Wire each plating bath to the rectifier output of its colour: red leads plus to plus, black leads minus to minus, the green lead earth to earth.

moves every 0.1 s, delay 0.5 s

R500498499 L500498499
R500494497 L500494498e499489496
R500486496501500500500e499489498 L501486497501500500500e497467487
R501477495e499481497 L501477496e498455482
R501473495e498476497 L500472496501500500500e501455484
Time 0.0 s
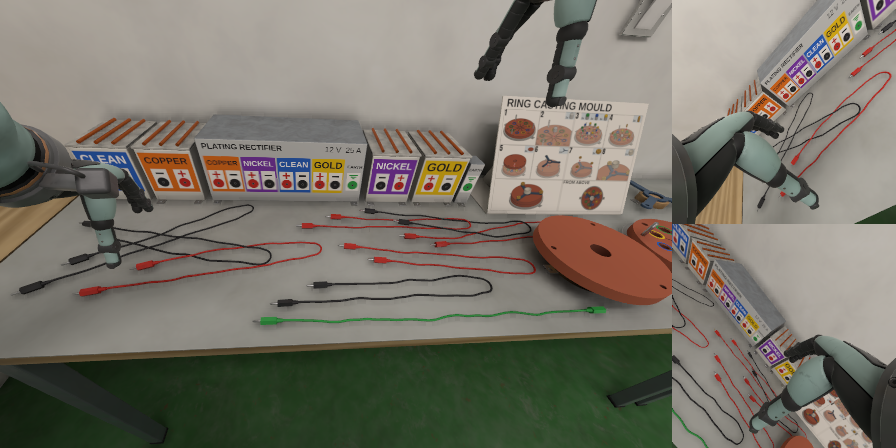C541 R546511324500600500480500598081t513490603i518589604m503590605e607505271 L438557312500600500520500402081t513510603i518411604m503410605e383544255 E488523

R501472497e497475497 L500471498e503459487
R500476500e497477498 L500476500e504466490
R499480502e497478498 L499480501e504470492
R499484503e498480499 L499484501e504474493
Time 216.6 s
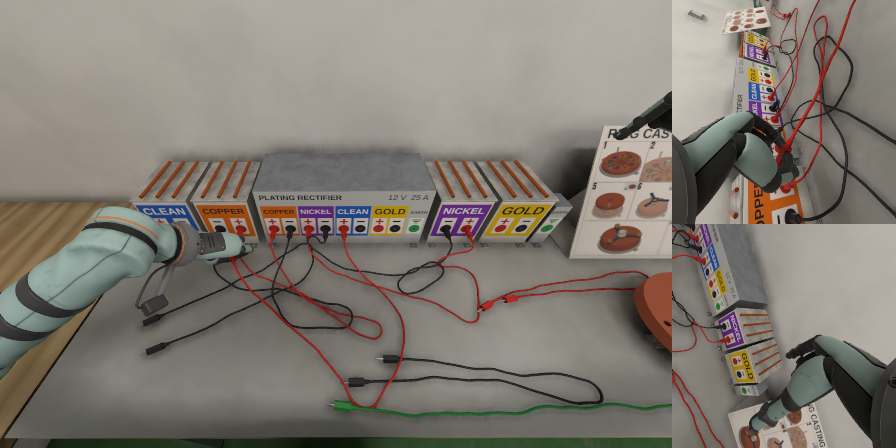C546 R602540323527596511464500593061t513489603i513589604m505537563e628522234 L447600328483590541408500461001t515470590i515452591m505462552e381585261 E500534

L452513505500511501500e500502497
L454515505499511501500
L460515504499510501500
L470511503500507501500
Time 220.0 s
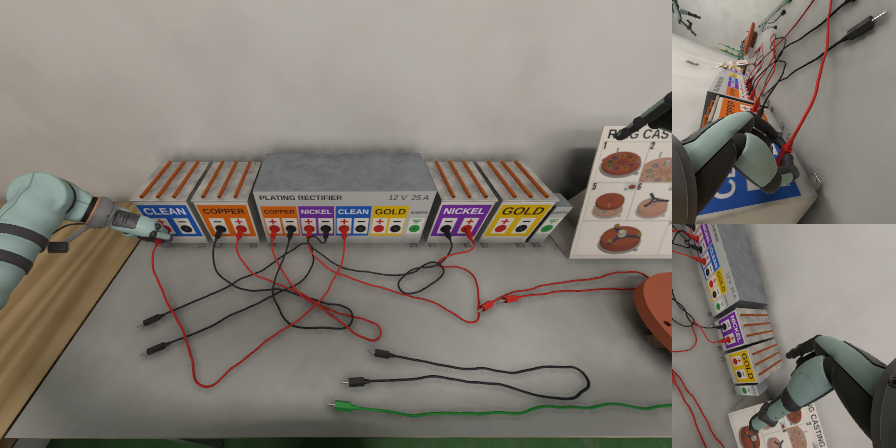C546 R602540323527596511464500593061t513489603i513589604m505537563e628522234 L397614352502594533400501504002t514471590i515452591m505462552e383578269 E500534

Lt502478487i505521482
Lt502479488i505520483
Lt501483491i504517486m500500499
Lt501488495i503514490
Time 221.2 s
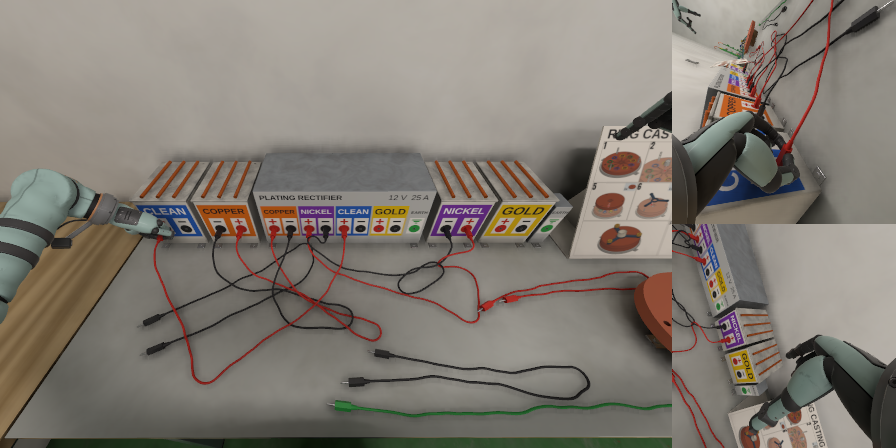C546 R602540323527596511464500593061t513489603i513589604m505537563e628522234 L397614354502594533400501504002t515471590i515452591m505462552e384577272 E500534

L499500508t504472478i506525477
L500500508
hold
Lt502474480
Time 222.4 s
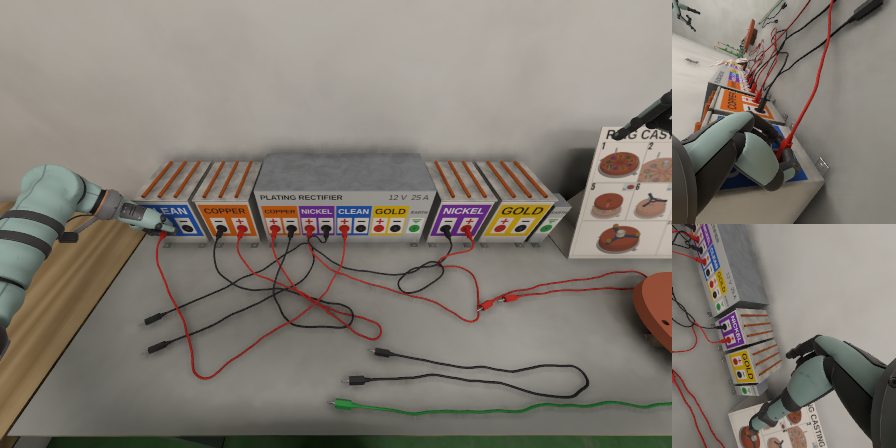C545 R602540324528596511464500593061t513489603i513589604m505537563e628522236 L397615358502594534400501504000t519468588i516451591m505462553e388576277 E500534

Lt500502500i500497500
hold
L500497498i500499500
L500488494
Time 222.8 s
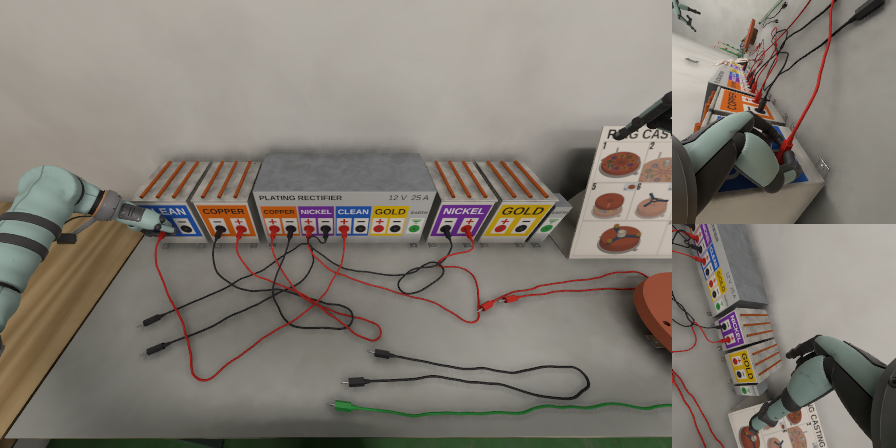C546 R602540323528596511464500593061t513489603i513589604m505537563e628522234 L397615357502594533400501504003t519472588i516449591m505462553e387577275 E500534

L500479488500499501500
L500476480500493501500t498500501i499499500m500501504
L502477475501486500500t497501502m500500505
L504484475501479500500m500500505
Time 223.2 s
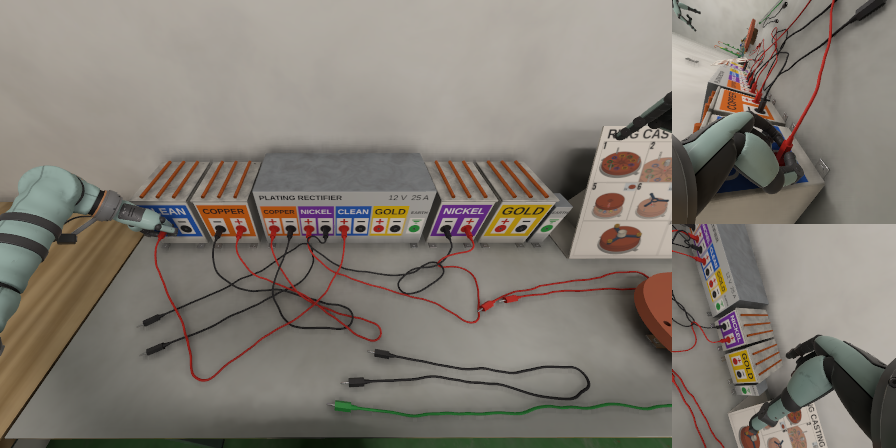C546 R602540323527596511464500593061t513489603i513589604m505537563e628522234 L397615357502594533400501504006t518473588i516447592m505462553e386577275 E500534

L506492477501473500500t498501501m500500505
L507497480502471500500t499501501m500501504
L507498481502472500500m500500502
L507498481502472500500m500500502e490493474
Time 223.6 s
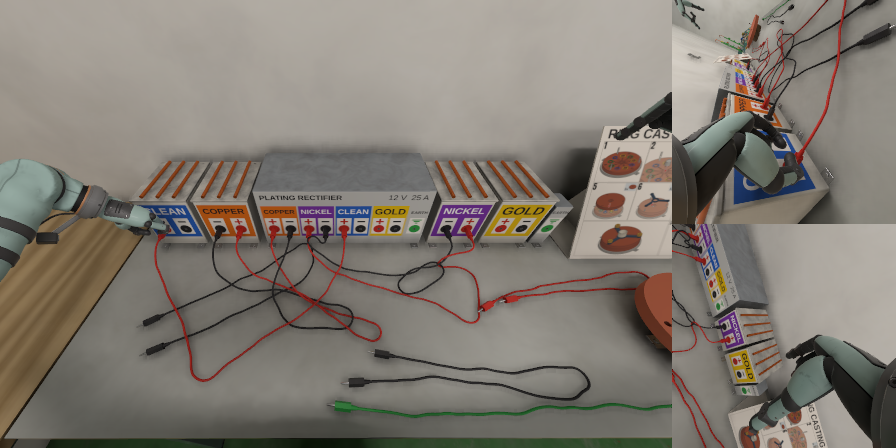C546 R602540323527596511464500593061t513489603i513589604m505537563e628522234 L397606350498594534400499496007t518474589i515446592m505463555e381575268 E500534

L507499481502472501500e493494479
L507500481501472501500e495494485
L506500481501472501500e497496492
L506501482501471501500e499499498
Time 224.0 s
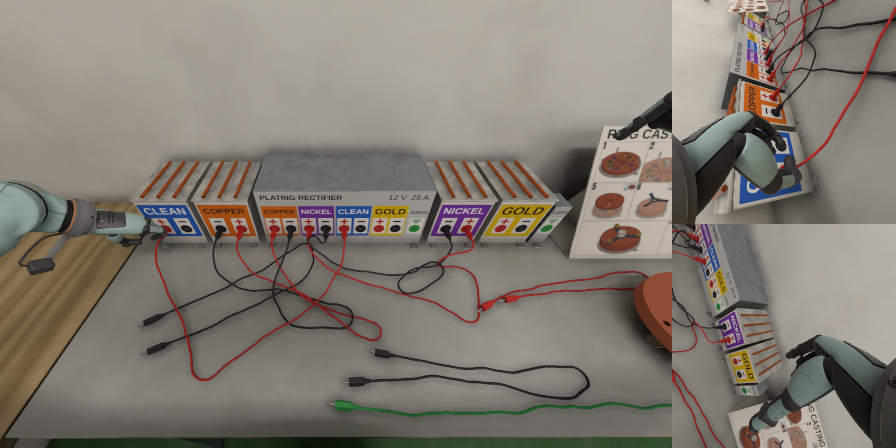C546 R602540323527596511464500593061t513489603i513589604m505537563e628522234 L399604341483593532410499456008t515475590i515446592m505463561e371574251 E500534

L506501482501471501500e501502503
L506501482500471502500e503505509
L506502481500471502500
L506502481500471502500
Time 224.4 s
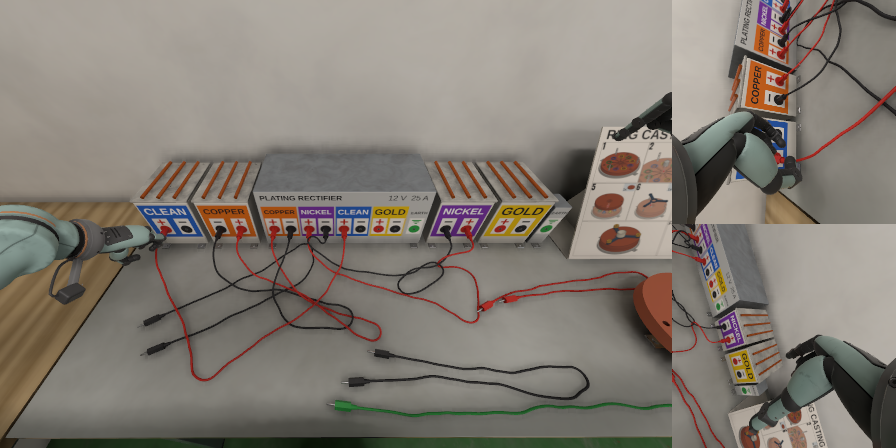C546 R602540323527596511464500593061t513489603i513589604m505537563e628522235 L402604333469592524437499422009t515475591i515446592m505463562e367570241 E500534

L506503482500471501500
L506504482500471501500
L506505481499471502500
L507506482499472502500e509491530
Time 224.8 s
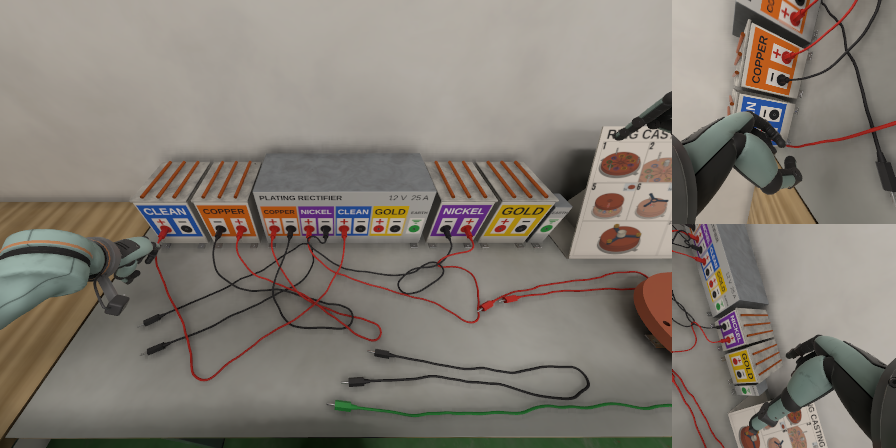C546 R602540323527596511464500593061t513489603i513589604m505537563e628522235 L404605324459591509477499403009t515475591i515446592m505463562e367571242 E500534

L506508484499474502500e505472533
L502512488499481502500e504474525
L501513492499488501500e503485515
L500507495499493499500
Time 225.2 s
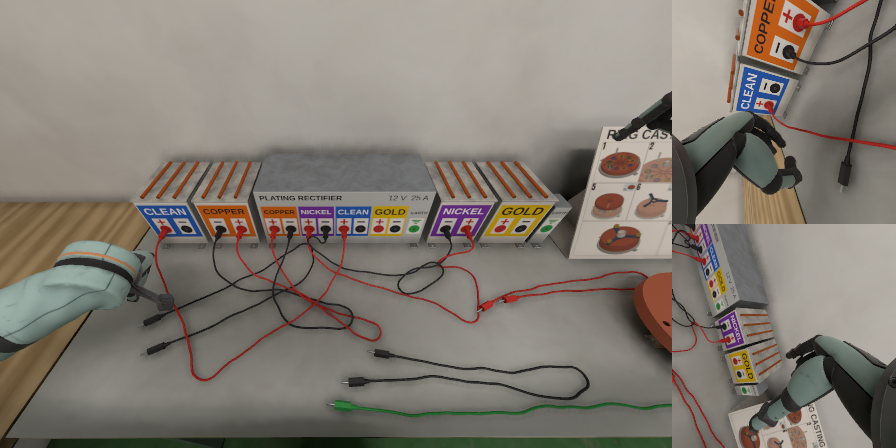C546 R602540323527596511464500593061t513489603i513589604m505537563e628522235 L407607316457590490521499402009t515475591i515446592m505463562e371575250 E500534

hold
L500500499500500500500
hold
hold
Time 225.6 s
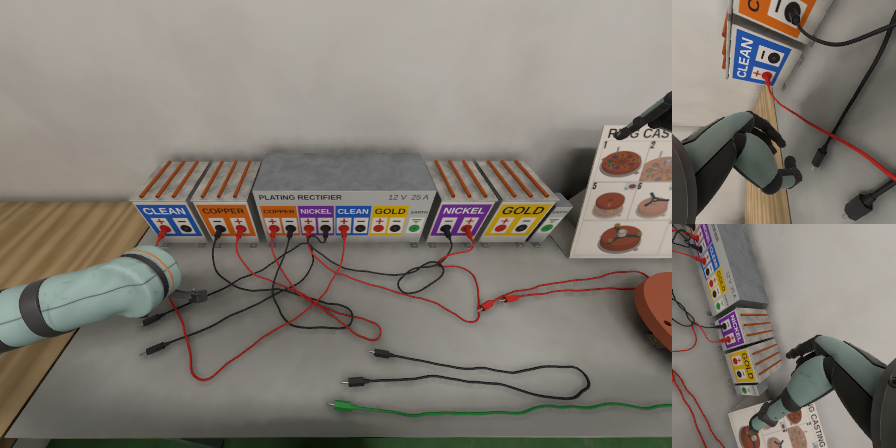C546 R602540323527596511464500593061t513489603i513589604m505537563e628522234 L409612309459588476551500414009t515475591i515446592m505463562e373567261 E500534

L500498499
L500500498t499503500i500497500
L498508498t499505500i500496500e500504498
L497515497500502500500t499504500e499507495
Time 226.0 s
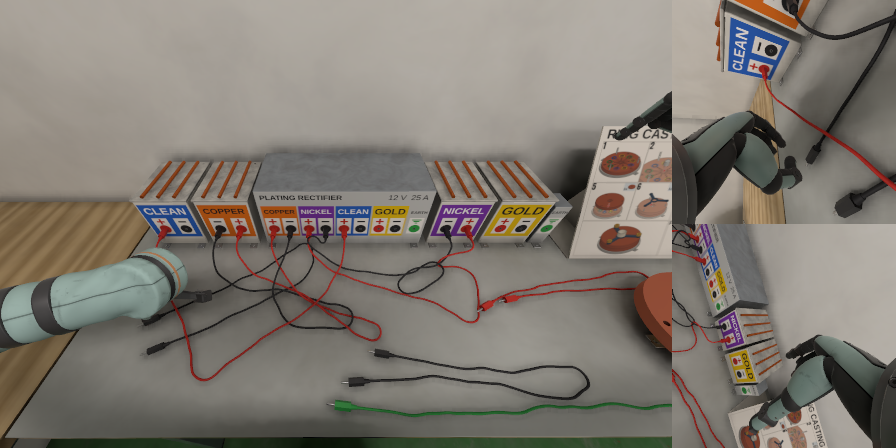C546 R602540323527596511464500593061t513489603i513589604m505537563e628522234 L409613309461588474554500416009t515475591i515446592m505463562e374565263 E500534

L497516498e499510494
L497515498500502499500
L499512498
L499510498
L499510499
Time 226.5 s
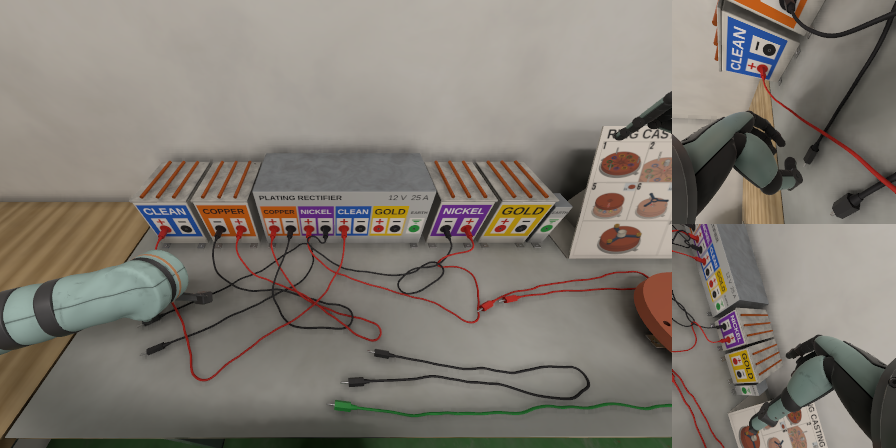C546 R602540323527596511464500593061t513489603i513589604m505537563e628522234 L408615308460588474554500416012t514478591i515443592m505463562e374566263 E500534

L500509499
hold
L500501499500500500500
L500501499
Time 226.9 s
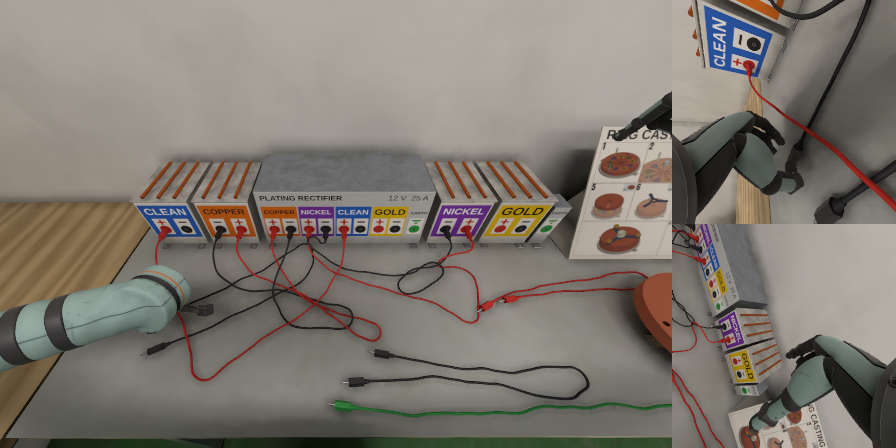C546 R602540323527596511464500593061t513489603i513589604m505537563e628522234 L407623308460588475552499414015t514480591i515442592m505463562e374570260 E500534

hold
Lt501497500i500502501
Lt501495500i500504501
hold
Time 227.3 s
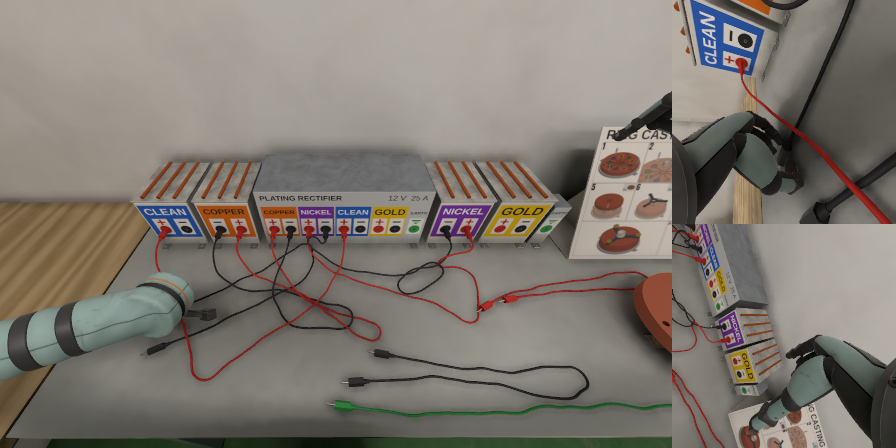C546 R602540323527596511464500593061t513489603i513589604m505537563e628522235 L407626308460588475552500414015t514480591i514441591m505463562e374573260 E500534

Li501505500
hold
Lt500499500i500505500
Lt500499500i500505500
Lt500498500
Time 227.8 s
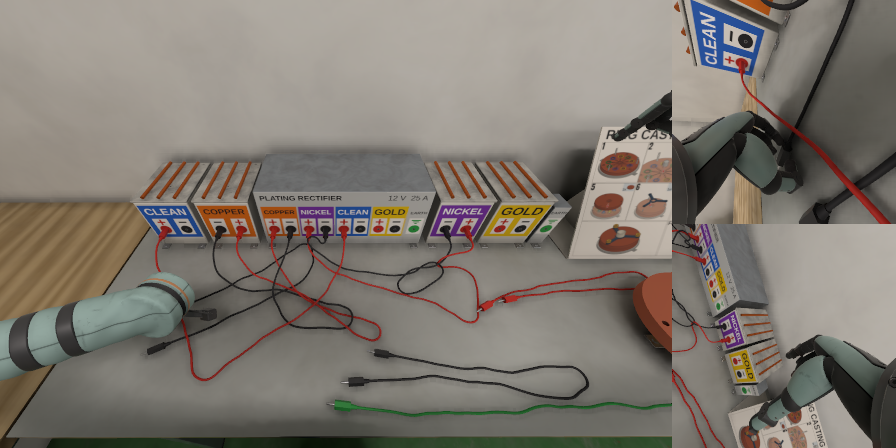C546 R602540323527596511464500593061t513489603i513589604m505537563e628522235 L407626308460588476552500414013t514478590i514442591m505463562e374573260 E500534

Lt500498500i500504500
Lt500497500i500504501
Lt501502500i500500501
Lt501496498i501504498m500501499
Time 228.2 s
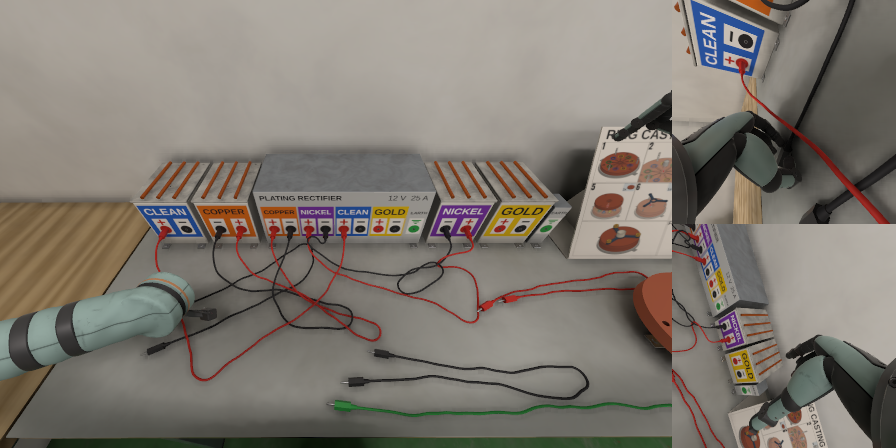C546 R602540323527596511464500593061t513489603i513589604m505537563e628522235 L407626308460588476552500414008t514475590i515446591m505463562e374573260 E500534

Lt502490495i502509495m500500497
Lt502486493i503513493
Lm500500497
Lt502487494m500500497
Li502512494
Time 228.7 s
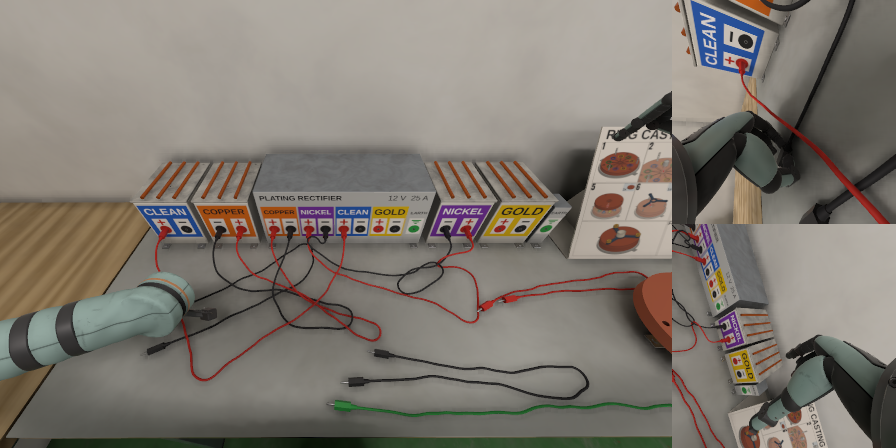C546 R602540323527596511464500593061t513489603i513589604m505537563e628522235 L407626308460588476552500414005t514473590i515449591m505463562e374573260 E500534

Lm500500497
L500500499
hold
Lm500500498
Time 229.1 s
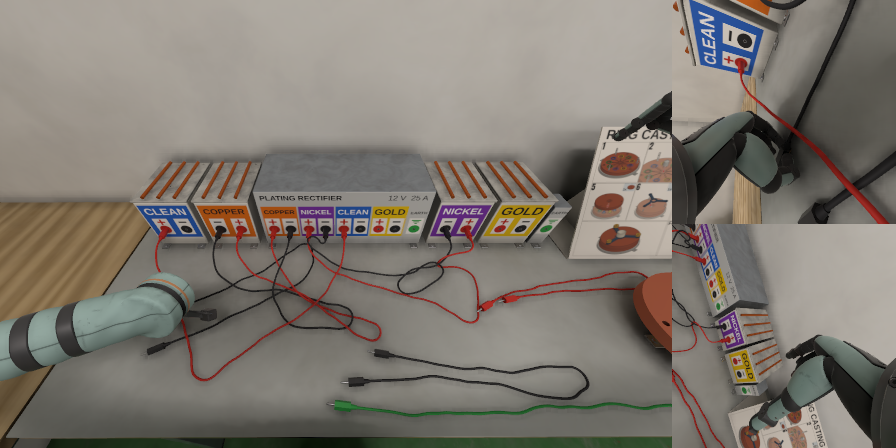C546 R602540323527596511464500593061t513489603i513589604m505537563e628522235 L407626308460588476552500414001t515471589i515451590m505463559e374573260 E500534

hold
hold
Lm500499499
hold
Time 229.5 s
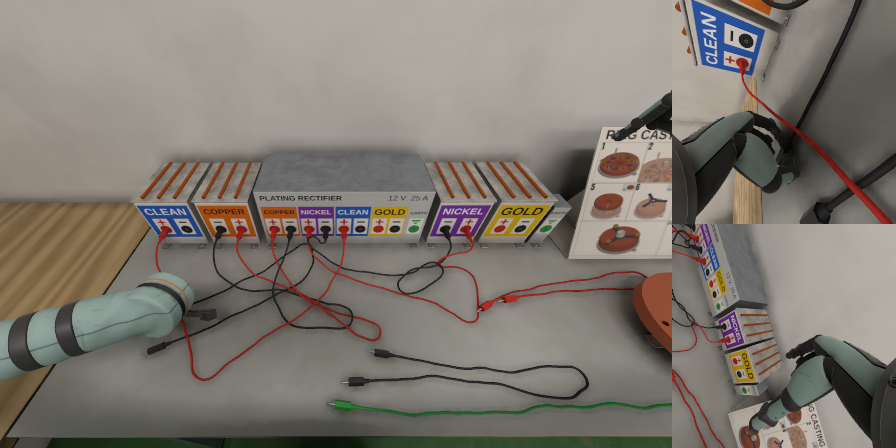C546 R602540323527596511464500593061t513489603i513589604m505537563e628522235 L407626308460588476552500414001t515471589i519452590m505463556e374573260 E500534

hold
L500489499t503481488i501517489
L500477500499503500500t504477484i502521485
L500472504499511500500
L501475507498520499500t503481489i504519488m500500499
L501483508498526499500t501485492i503515491m500499498
L500490510498529499500m500500499
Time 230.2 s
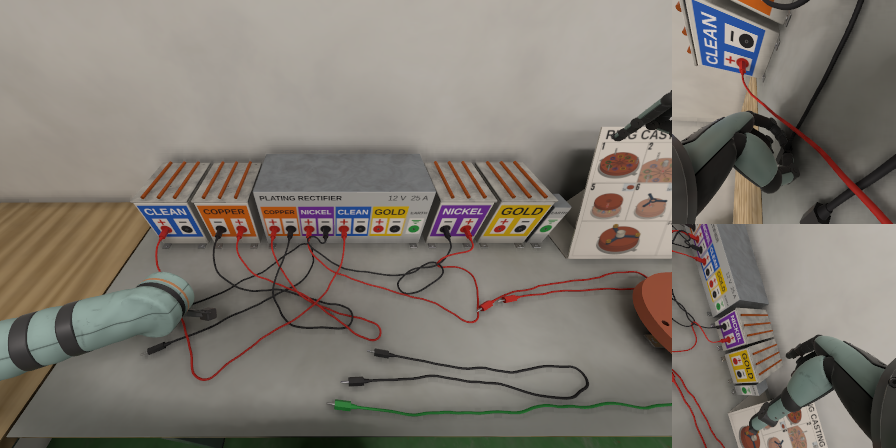C546 R602540323527596511464500593061t513489603i513589604m505537563e628522235 L407626308460588476552500414001t515471589i519452590m505462553e374573260 E500534

L500494511497530499500t501483490i504517488
L500496511497530499500t502480487i505519485
L500496511497529499500t502478485i505521483
L500496511497529500500t503476483i506523481
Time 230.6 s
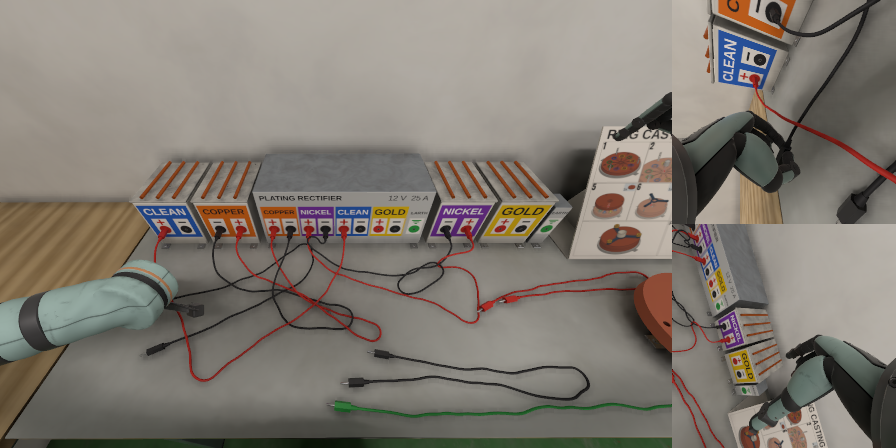C546 R602540323527596511464500593061t513489603i513589604m505537563e628522234 L407615311457588483532497405001t516470589i515452591m505462553e370564255 E500534

L501497511498530500500t503475482i506524480m500500501
L500498511498530500500
L500498510497529500500
L500498511497529500500
